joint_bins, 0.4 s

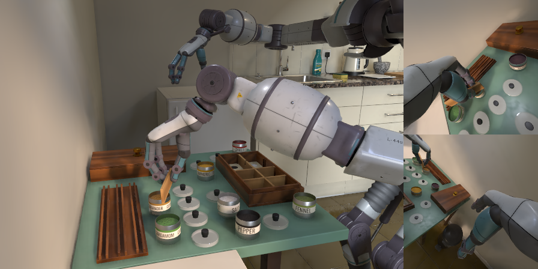R joints 83 81 -49 115 80 -62 14, 660 -417 1053, 1 0 -100, 94 34 1, 119, tips 21 -14 152, 30 130 154, 6 130 155. L joints 73 31 -43 95 38 -75 22, 837 117 882, 3 1 -100, -95 32 -2, 1, tips 21 -48 153, 33 -69 155, 8 -68 154. Torso joints 443. Base. Camera 940 857 1196, -23 -93 -28, -97 25 -1

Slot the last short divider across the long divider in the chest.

128 128 128 128 128 128 128 255 128 128 128 128 128 128 128 128 128 119 136 122 160 153 130 95 0 128 128 128 128 128 128 128 128 128 128 128 128 128
